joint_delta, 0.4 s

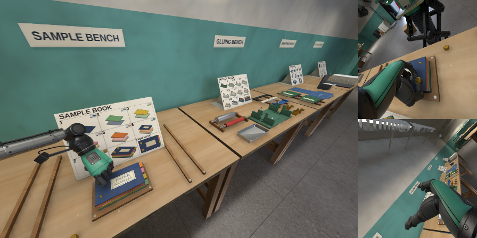R joints 45 78 66 144 81 -104 123, 203 -319 1459, 90 44 8, 41 -89 20, 96, tips 15 -12 123, 21 106 124, 4 106 125, -13 107 122, -28 104 102. L joints 91 56 -103 82 126 -84 -111, 445 263 865, 1 0 -100, 64 77 0, 6, tips 19 -31 106, 20 -61 108, 7 -44 63, -10 -41 57, -22 -41 52. Torso joints 261. Base. Camera 140 -9 1336, 85 -9 -53, -10 -100 1

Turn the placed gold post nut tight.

R500501500500501500500500 L499478502484484461450494t500490495i501513493m500499499r500499499l500499499 B500500500
